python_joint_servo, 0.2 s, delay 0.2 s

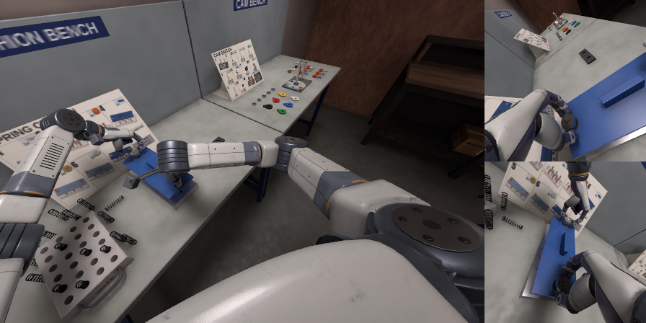R joints 62 16 -73 108 32 -91 65, 511 49 112, 0 0 -100, 97 25 0, 33, tips 14 23 124, 24 72 125, 6 70 125, -10 41 60, -22 40 54. L joints 65 23 -44 53 73 -73 -40, 719 178 112, -1 1 -100, -57 82 1, 32, tips 17 -23 124, 24 -70 125, 6 -71 125, -10 -40 59, -22 -39 53. Torso joints 719. Base. Camera 121 -32 587, 59 -27 -76, -41 -91 0
right.servo_j([1.089, 0.276, -1.279, 1.881, 0.561, -1.588, 1.138])
right.gripper.move(0.033)
right.move_thumb(0.014, 0.023, 0.124)
right.move_index(0.024, 0.072, 0.125)
right.move_middle(0.006, 0.070, 0.125)
right.move_ring(-0.010, 0.041, 0.060)
right.move_little(-0.022, 0.040, 0.054)
left.servo_j([1.139, 0.403, -0.775, 0.924, 1.275, -1.270, -0.702])
left.gripper.move(0.032)
left.move_thumb(0.017, -0.023, 0.124)
left.move_index(0.024, -0.070, 0.125)
left.move_middle(0.006, -0.071, 0.125)
left.move_ring(-0.010, -0.040, 0.059)
left.move_little(-0.022, -0.039, 0.053)
torso.move(0.719)
base.move(0.000, 0.000, 0.000)

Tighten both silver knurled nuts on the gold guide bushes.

right.servo_j([1.156, 0.419, -1.275, 1.778, 1.096, -1.124, 0.199])
right.gripper.move(0.035)
right.move_thumb(0.015, 0.022, 0.124)
right.move_index(0.024, 0.073, 0.125)
right.move_middle(0.006, 0.072, 0.125)
right.move_ring(-0.010, 0.041, 0.062)
right.move_little(-0.020, 0.039, 0.056)
left.servo_j([1.033, 0.445, -0.825, 1.288, 0.676, -1.262, 0.438])
left.gripper.move(0.036)
left.move_thumb(0.016, -0.021, 0.124)
left.move_index(0.024, -0.072, 0.125)
left.move_middle(0.006, -0.072, 0.125)
left.move_ring(-0.010, -0.040, 0.064)
left.move_little(-0.021, -0.040, 0.058)
